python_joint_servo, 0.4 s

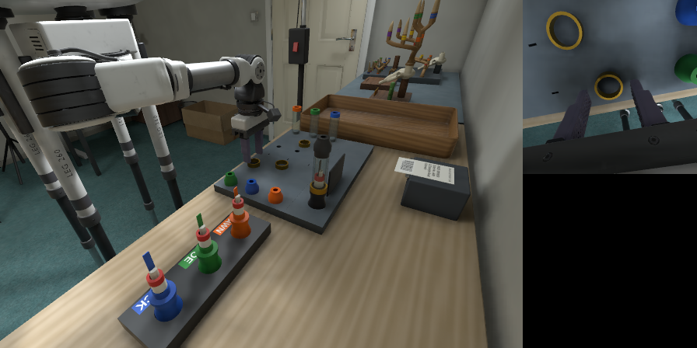R joints 39 103 -86 130 -77 85 -91, 561 167 60, 0 -1 -100, 3 -100 1, 50. Torso joints 543. Camera 947 -325 387, -50 68 -54, 82 57 -4
arm.servo_j([0.676, 1.800, -1.497, 2.269, -1.344, 1.486, -1.584])
arm.gripper.move(0.050)
torso.move(0.543)

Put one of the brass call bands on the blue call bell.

arm.servo_j([0.672, 1.794, -1.507, 2.272, -1.355, 1.478, -1.579])
